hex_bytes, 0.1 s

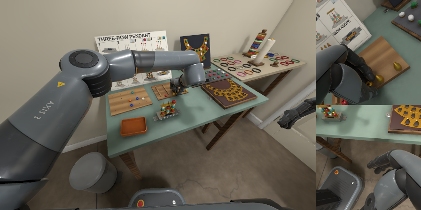R 426 254 150, -44 65 -62, -28 56 78, 96, tips 17 -13 122, 29 106 123, 6 107 125, -18 107 121. L 113 396 485, -4 99 10, 35 11 -93, 10, tips 17 -33 124, 25 -59 124, 6 -61 125, -13 -41 58. Base. Head -2 46. Camera 1268, 0 72 69, 100 0 0

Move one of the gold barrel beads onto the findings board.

800800800800800800000800800800800800800800800800800800800800800800800800800CC380083F7F180D7C78008007D77FD8017F980D800800800800800
